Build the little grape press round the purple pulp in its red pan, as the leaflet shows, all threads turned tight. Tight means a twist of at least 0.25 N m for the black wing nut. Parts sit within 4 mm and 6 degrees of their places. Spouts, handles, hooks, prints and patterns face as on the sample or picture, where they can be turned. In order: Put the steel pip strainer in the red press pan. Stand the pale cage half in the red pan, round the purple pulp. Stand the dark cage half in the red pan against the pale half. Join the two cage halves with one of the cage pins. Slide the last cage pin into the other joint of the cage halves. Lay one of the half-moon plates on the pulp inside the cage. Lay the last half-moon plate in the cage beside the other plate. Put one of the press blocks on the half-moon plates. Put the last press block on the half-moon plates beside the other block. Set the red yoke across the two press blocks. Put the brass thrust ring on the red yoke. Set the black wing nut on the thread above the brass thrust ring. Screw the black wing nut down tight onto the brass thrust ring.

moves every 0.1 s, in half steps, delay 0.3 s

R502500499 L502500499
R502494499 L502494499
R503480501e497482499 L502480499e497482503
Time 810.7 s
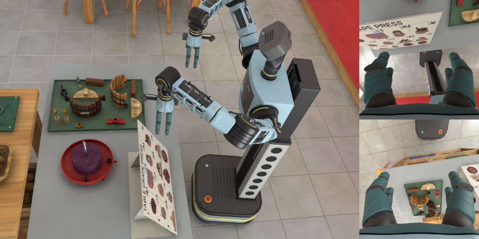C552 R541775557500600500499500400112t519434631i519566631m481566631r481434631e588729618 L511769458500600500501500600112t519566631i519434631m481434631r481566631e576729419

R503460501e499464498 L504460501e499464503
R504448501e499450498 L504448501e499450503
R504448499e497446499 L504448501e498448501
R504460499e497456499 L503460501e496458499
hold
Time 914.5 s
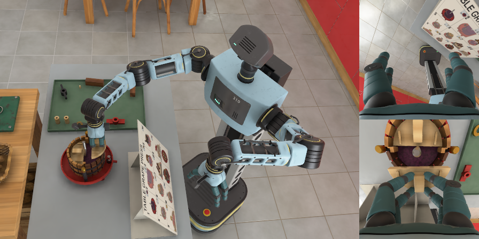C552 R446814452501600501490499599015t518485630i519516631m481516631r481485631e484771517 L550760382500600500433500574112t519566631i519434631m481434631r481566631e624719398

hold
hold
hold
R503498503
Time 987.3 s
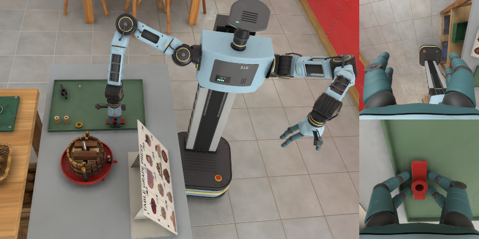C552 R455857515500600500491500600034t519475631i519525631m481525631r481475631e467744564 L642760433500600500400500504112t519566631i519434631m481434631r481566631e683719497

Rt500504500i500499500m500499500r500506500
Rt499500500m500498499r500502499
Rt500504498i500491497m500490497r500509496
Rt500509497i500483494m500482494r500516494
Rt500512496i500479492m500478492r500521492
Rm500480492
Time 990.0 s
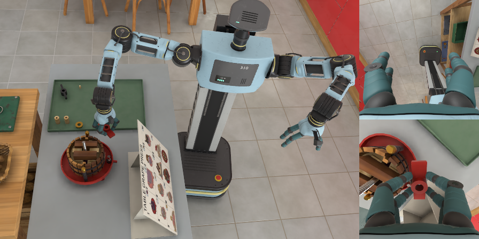C552 R450815472500600500577500564023t518481630i519520631m481520631r481481631e462753549 L642760433500600500400500504112t519566631i519434631m481434631r481566631e683719497

R426460429501566502500
R448490449501548502500
R470510470501530504500
R487514488
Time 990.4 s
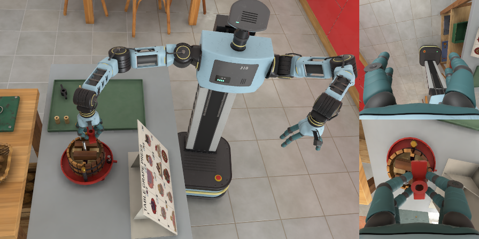C552 R435803455501600500597499522023t518481630i519520631m481520631r481481631e464766524 L642760433500600500400500504112t519566631i519434631m481434631r481566631e683719497

hold
R499502503499502503500
hold
hold
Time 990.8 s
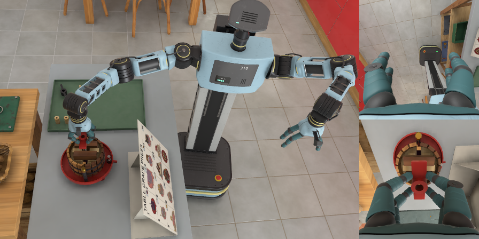C552 R431805451501600501600499509023t518481630i519520631m481520631r481481631e466768517 L642760433500600500400500504112t519566631i519434631m481434631r481566631e683719497

hold
hold
hold
R504494505
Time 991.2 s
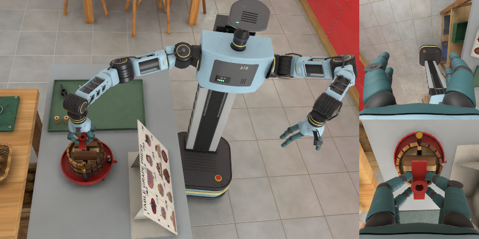C552 R431805451500600500600500509023t518481630i519520631m481520631r481481631e466768517 L642760433500600500400500504112t519566631i519434631m481434631r481566631e683719497

hold
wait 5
R503506503498500501500
R505518502
R505528502
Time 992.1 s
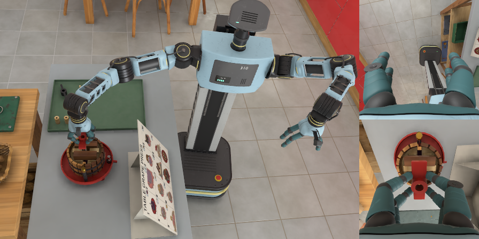C552 R431805451500600500600500509023t518481630i519520631m481520631r481481631e466768518 L642760433500600500400500504112t519566631i519434631m481434631r481566631e683719497

R503534503
R503536503
R503536503
R503534503
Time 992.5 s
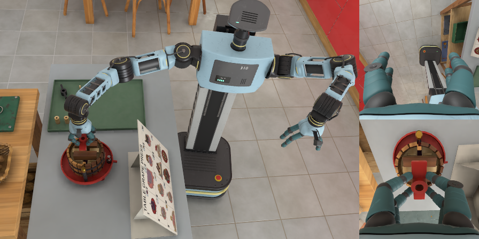C552 R431808451500600500600500509023t518481630i519520631m481520631r481481631e465768519 L642760433500600500400500504112t519566631i519434631m481434631r481566631e683719497

R503534503
R504534505
R503534503
R503530503
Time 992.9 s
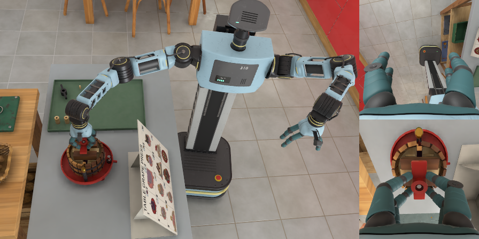C552 R431814451500600500600500509023t518481630i519520631m481520631r481481631e465770520 L642760433500600500400500504112t519566631i519434631m481434631r481566631e683719497

R501524504
hold
hold
R503498503
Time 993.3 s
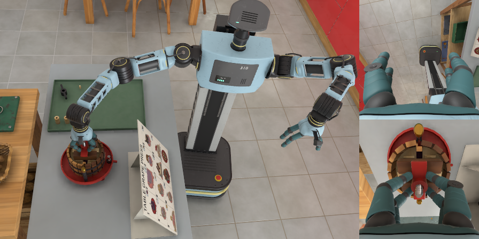C552 R431821451500600500600500509023t518481630i519520631m481520631r481481631e465772521 L642760433500600500400500504112t519566631i519434631m481434631r481566631e683719497

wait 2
R503500503t500506499i499490497m499490497r499510497
Rt500499500i500501500m500501500r500500501
Rt500498500i500502500m500502500r500498500
Rt500496500i500504500m500504500r500496500
Rr500497499
hold
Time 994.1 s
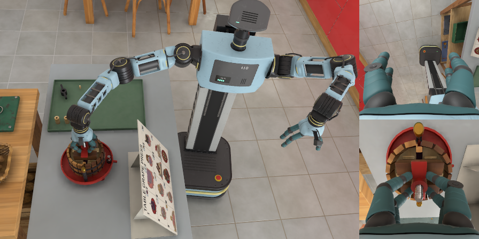C552 R431822452500600499600500509024t518480631i519520631m481520631r481480631e465772521 L642760433500600500400500504112t519566631i519434631m481434631r481566631e683719497

Rr500497500
Rr500498500
Rm500501500r500499500
hold
Rm500502500
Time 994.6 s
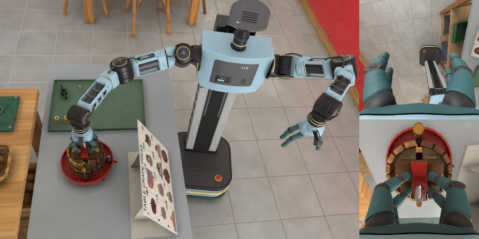C552 R432822452500600500600500509031t518476631i519524631m481524631r481476631e465772521 L642760433500600500400500504112t519566631i519434631m481434631r481566631e683719497

Rm500501500
hold
hold
hold
R503498501
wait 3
R501482502
R501460502
R499424509498498501500r500499500
R495398521498492501500t500499500i500501500
R485388548500478500500
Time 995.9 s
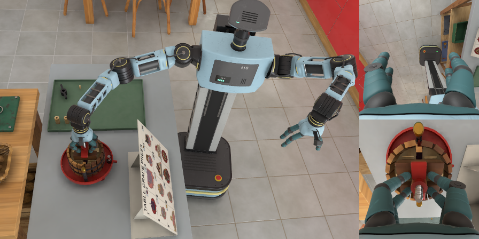C552 R431821451500600500600500509032t518476631i519524631m481525631r481476631e465771520 L642760433500600500400500504112t519566631i519434631m481434631r481566631e683719497

R476394575500464500500
R465418604500450500500
R457442624500442500500
R452466634502436499500
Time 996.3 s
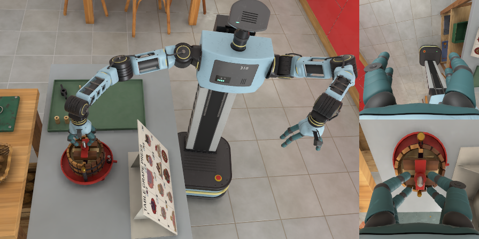C552 R430808454500600499599500513033t518476631i519525631m481525631r481476631e464768522 L642760433500600500400500504112t519566631i519434631m481434631r481566631e683719497

R452484638502434499500e495442610
R453506636502434499500
R454526633500436500500
R457554624500440500500
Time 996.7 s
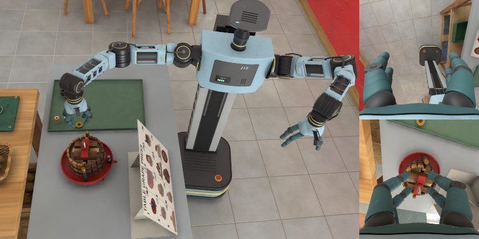C552 R423797474500600499589501545033t518475631i519525631m481525631r481475631e461758541 L642759433500600500400500504112t519566631i519434631m481434631r481566631e683719497

R461578610500448500500
R470602587500458500500
R478620563500470500500
R489634540500480500500
